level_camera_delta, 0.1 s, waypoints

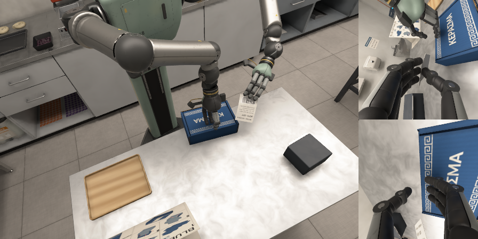R 65 750 531, 6 95 -29, -24 30 92, 31, tips 0 -23 145, 23 22 147, 0 25 147, -23 29 148. L 228 685 619, -52 33 -79, -15 87 47, 0, tips 0 15 144, 23 0 146, 0 -1 147, -23 -3 146. Base. Camera 867, -9 80 60, 99 11 0

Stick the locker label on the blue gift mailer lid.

R494507539500500500496t500501499i500499500m500497499r500493499 L490488489502485492501t500499500i500501500m500502499r500501500 B500500500
